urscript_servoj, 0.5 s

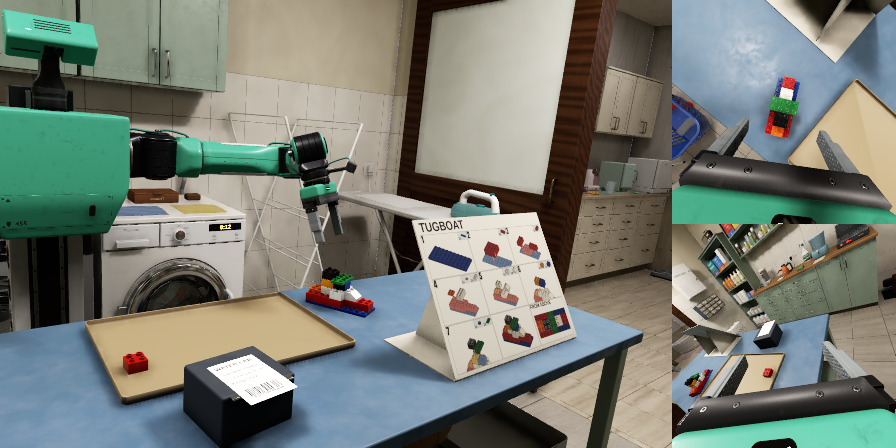R joints 40 65 -38 136 36 -43 -116, 569 -209 228, 83 48 -27, 39 -86 -33, 110. L joints 86 82 -76 112 -104 89 58, 530 513 174, 29 17 -94, 49 -87 0, 100. Torso joints 589. Base. Camera 1438 -189 431, -77 61 -20, 61 79 8
servoj([0.7034, 1.1366, -0.6671, 2.3656, 0.6222, -0.7584, -2.0264]) # right
rq_move(0) # right
servoj([1.5095, 1.4396, -1.3333, 1.9620, -1.8084, 1.5602, 1.0152]) # left
rq_move(23) # left
set_torso([0.589])
set_base([0.000, 0.000, 0.0000])

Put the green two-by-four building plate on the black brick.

servoj([1.5137, 1.4474, -1.3255, 1.9801, -1.8117, 1.5626, 1.0294]) # left
set_base([0.000, 0.000, 0.0004])
